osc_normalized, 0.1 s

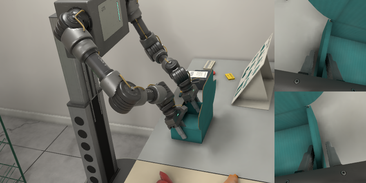R 502 -139 42, 46 -1 -89, -2 -100 0, 28. L 518 89 43, 46 -1 -89, -2 -100 0, 28. Base. Camera 890 -1364 1031, -39 78 -49, 92 38 -12

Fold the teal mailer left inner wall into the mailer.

[0.003, -0.008, 0.100, -0.003, 0.022, 0.133, 0.48, -0.005, 0.046, 0.114, -0.030, -0.024, 0.075, 0.50, 0.000, 0.000, 0.000]
